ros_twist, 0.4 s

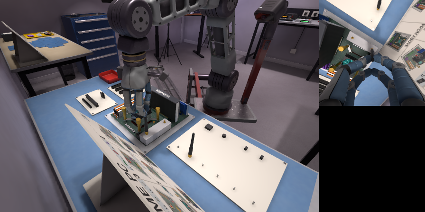R 771 -369 141, 1 1 -100, 99 -13 1, 2, tips 18 -7 146, 18 11 147, -18 4 146, -18 -7 146. Base. Camera 1157 -263 439, -81 -9 -59, -11 99 -1

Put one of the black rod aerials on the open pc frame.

twist: {linear: {x: -0.027, y: 0.020, z: -0.001}, angular: {x: 0.01, y: 0.01, z: -2.03}}
gripper: {position: 0.000}
thumb: {thumb_x: 0.000, thumb_y: 0.000, thumb_z: 0.000}
index: {index_x: -0.003, index_y: 0.000, index_z: 0.001}
middle: {middle_x: 0.000, middle_y: 0.000, middle_z: 0.000}
ring: {ring_x: 0.000, ring_y: 0.000, ring_z: 0.000}
cmd_vel: {linear: {x: 0.000, y: 0.000}, angular: {z: 0.000}}
